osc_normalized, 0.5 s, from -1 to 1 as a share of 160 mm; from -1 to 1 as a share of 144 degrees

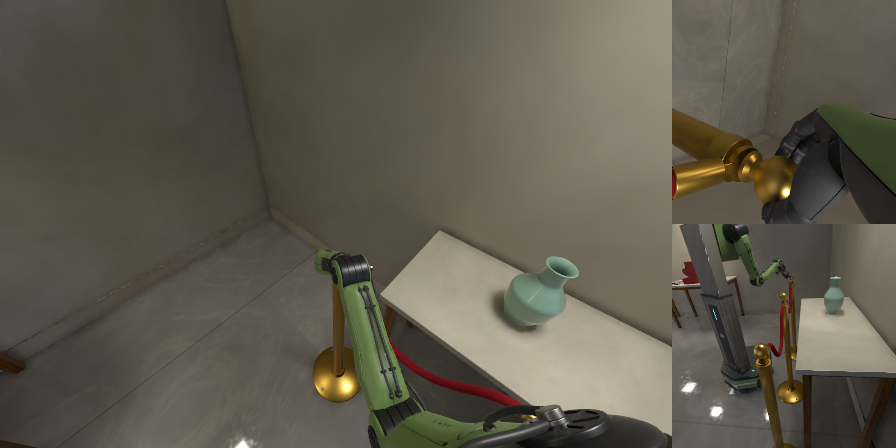R 606 -172 949, 59 -56 -58, 51 82 -27, 44, tips 15 16 124, 24 75 125, 6 74 125, -10 43 56. Base. Camera 130 -24 1547, 71 -21 -67, -28 -96 0

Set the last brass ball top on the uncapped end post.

[0.001, 0.000, -0.015, 0.000, 0.000, 0.000, -0.05, -0.006, -0.130, 0.018, 0.007, 0.083, 0.009, 0.001, 0.073, 0.013, 0.000, 0.000, 0.000, 0.000, 0.000, 0.000]
